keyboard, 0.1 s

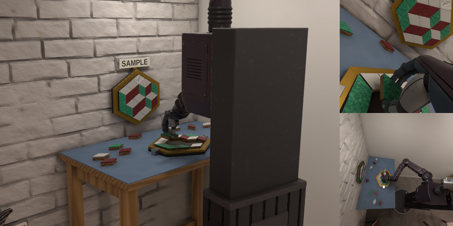R -3 428 1586, -7 98 17, -46 -18 87, 32, tips 13 16 104, 20 60 105, 5 60 105, -8 35 50, -18 34 46. Base. Camera 494, 0 21 98, 100 0 0

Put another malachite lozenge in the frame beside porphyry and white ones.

> d10 f2 w14 e4 x15
